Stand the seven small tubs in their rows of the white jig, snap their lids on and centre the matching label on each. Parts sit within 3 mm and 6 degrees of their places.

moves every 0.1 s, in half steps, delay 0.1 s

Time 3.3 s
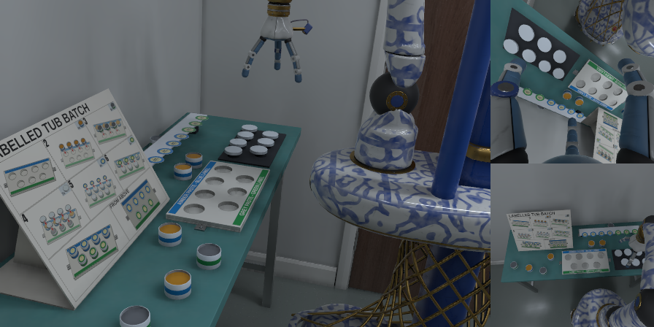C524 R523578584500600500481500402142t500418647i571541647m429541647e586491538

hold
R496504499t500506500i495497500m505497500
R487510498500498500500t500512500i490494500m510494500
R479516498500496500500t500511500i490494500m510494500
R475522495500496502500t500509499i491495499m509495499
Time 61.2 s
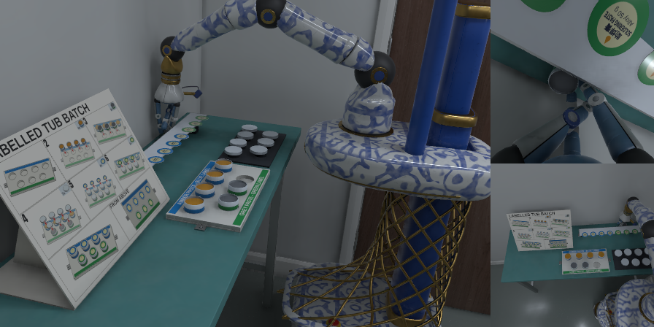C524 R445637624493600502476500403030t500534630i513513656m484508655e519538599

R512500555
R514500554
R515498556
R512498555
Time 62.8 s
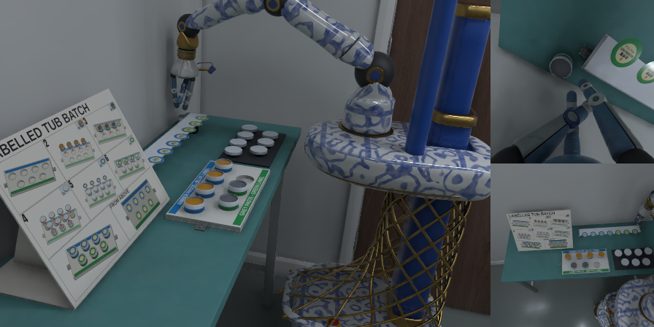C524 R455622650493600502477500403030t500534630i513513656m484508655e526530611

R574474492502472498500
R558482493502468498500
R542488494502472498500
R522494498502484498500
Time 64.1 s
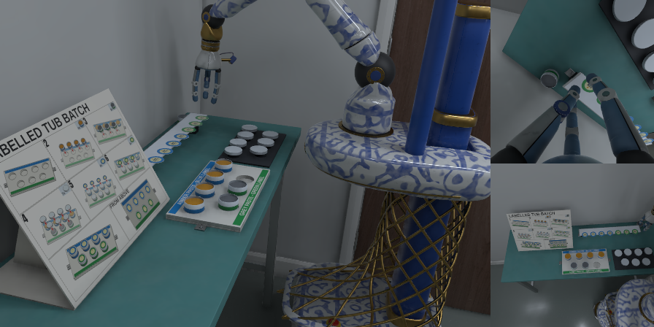C524 R473615648493600502503502400045t500494653i535523657m462522657e538514608

Rt500449488m482511492
Rt500481493
Rt500491496
hold
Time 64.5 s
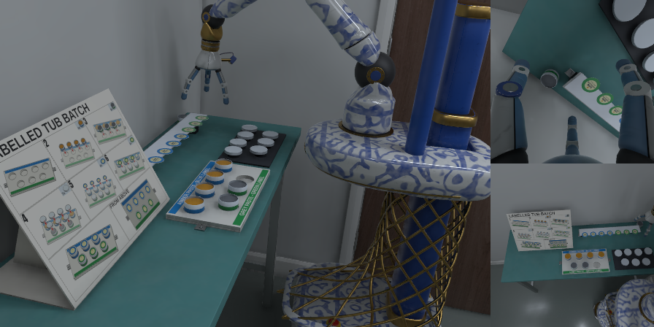C524 R473615648493600502502502400142t500420648i570540648m431540647e538514608

R498500502t500498499m499500500
R496500503
R496502503t500501499
R496504503t500501500
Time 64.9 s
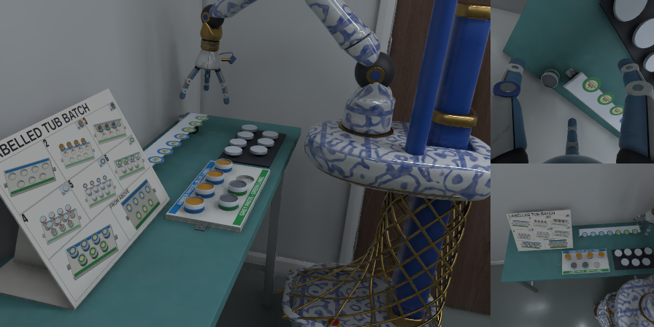C524 R472615649493600502502502400142t500417647i571541647m429541646e538515609

R494504503
R493504503
R493502503
R493502503
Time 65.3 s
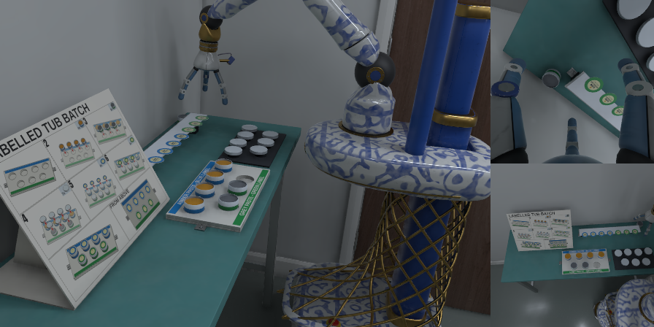C524 R471616649493600502502502400142t500418647i571541647m429541647e537516609

R493504503
R491504504t500503500i498499500m503499500
R491504504t500509500i493496500m507496500
R491506506500502500500t500511500i490494500m510494500
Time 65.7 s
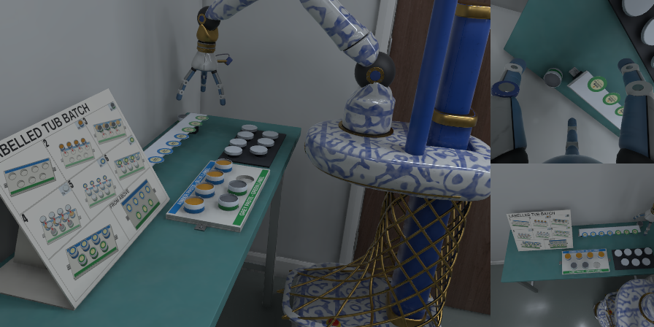C524 R469617650493600502502502400142t500419647i570541647m430540647e535518610

R489506506500510500500t500510499i491495499m510494499
R487504507500518502500t500508499i492495499m509495499
R489506504498522502500t500506500i491495500m510494500
R489506506498524500500t500505500i490494500m511494500
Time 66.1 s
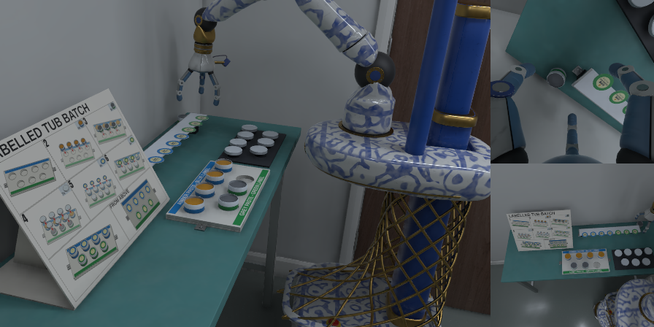C524 R466618652493600502495502400118t500432646i558534647m442533646e533520610

R487506507500526500500t500506500i490494500m511494500
R487506507500528502500t500507500i490494500m511494500
R487506507498530502500t500508500i490494500m511494500
R487508507498532500500t500508500i490494500m510494500
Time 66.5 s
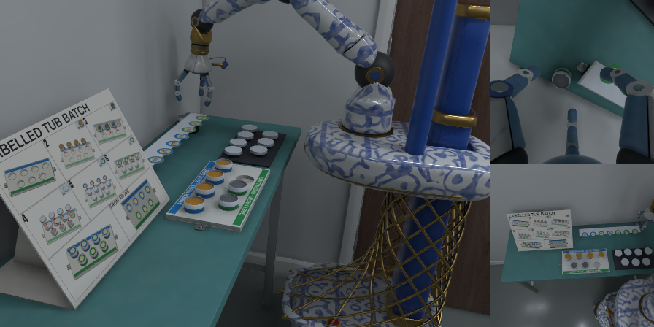C524 R464619653493600503475501403095t500440647i547527647m455526646e531523610

R487506507500532500500t500509500i490494500m510494500
R489506506500534502500t500509500i490495500m504497500
R489506506498534502500t500509500i495498500m504497500
R487506507498534500500t500512500i496498500m503498500
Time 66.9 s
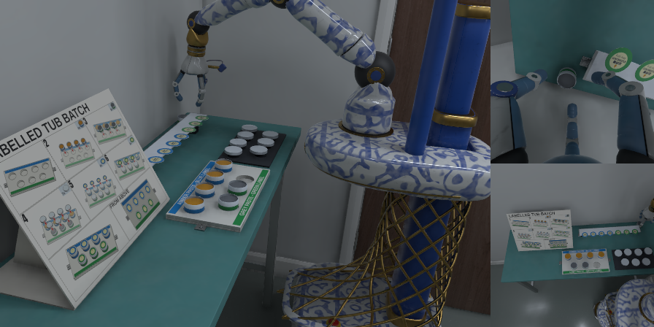C524 R461621654493600504451500413070t500451647i535520647m466520647e528527610

R487508507498536500500t500505500m501500500e484522491
R489506506500536502500t500508499i487492497m512493497
R491506504500536502500t500502500i499499500m501500500
R491506504498536500500t500505499i496498499m504498499
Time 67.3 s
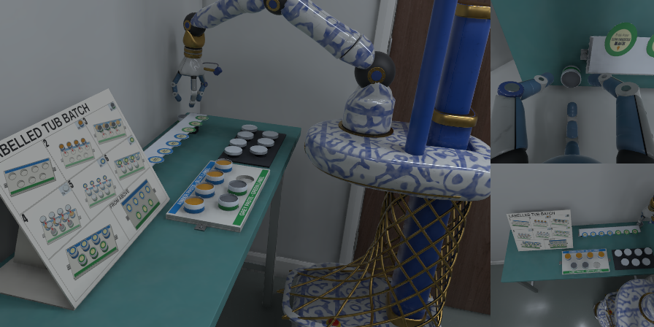C524 R458622656494600504429499429056t500460646i529517646m470517646e525531609

R491506506498536500500t500502500i505503501m496503501
R491504506498536502500
R493506503500534502500
R493506503500534500500m497501501
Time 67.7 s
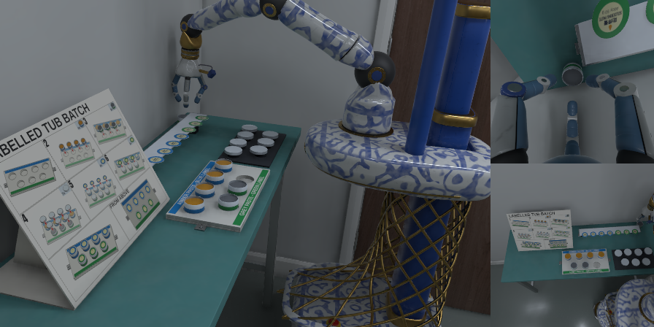C524 R456624657495600505412498452052t500464646i529517646m472517646e522534608

R493506503498534500500
R493506505498532500500m497501501
R494504503498530500500m497502500
R494504501498528500500
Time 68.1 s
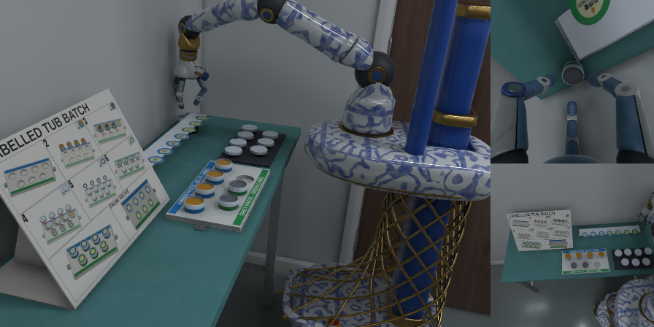C524 R455625657495600506403497476054t500464646i530518647m470517647e521537608

R496506503498526500500
R498504502500526500500m501500500
R498504500500522500500
R498504500498518500500
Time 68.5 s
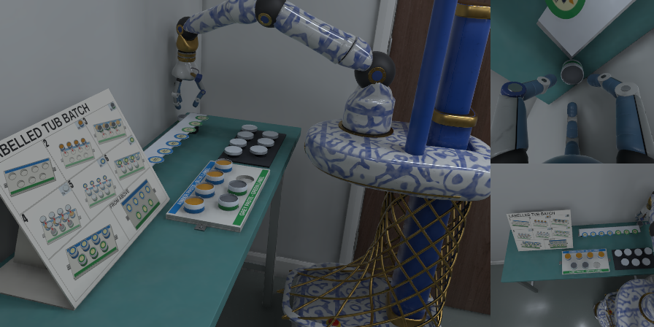C524 R454626658496600506400496497056t500464646i530518647m468519647e520540608

R500502502500512500500
hold
hold
hold
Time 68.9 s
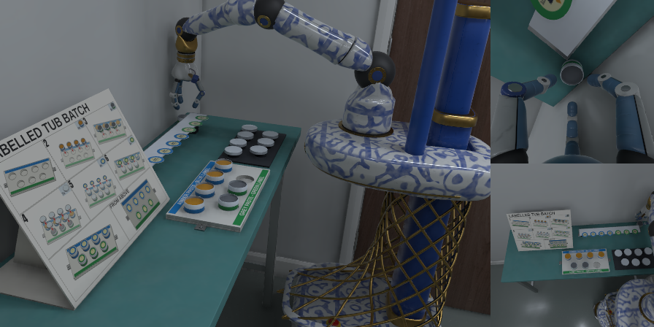C524 R454627658497600506400496507055t500464646i530518647m469518647e519541608

R502516498
R501532496
R502536498
R502532500
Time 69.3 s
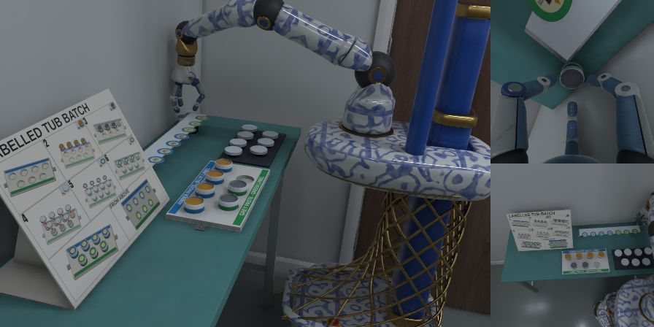C524 R454630657497600506400496506055t500464646i530518647m469518647e518542607

R500528500e493516497
R498524500e493516497
R500518502e496510501
R500512502t500502501i498499500m503498500e498506502
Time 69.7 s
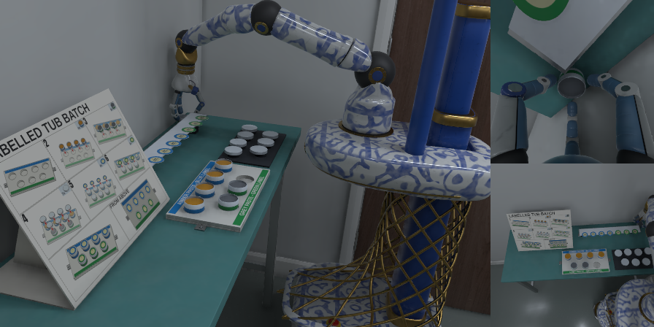C524 R454637657497600506400496506055t500465646i530518647m469518647e517545607

R500506500t500504501i496497500m505497500e498504502
R500504500t500504500e500502500
Rt500502500i499499500m502499500
Rt500508498i491495497m509494497
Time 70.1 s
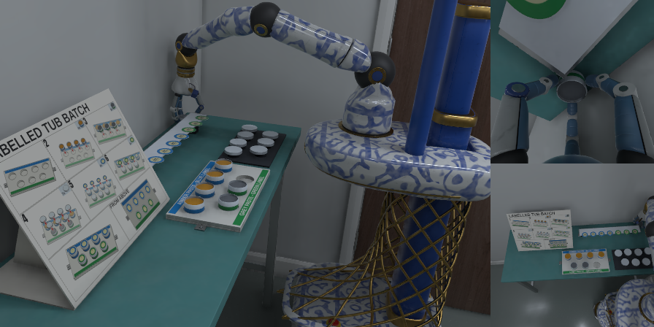C524 R454639658497600506400496506047t500468647i527515647m473516647e517546608

Rt500514495i483491493m517490493
Rt500518493i479488490m521488490
R500498500t500514495i484491493m517490492
R500492500t500512496i486491494m516490493
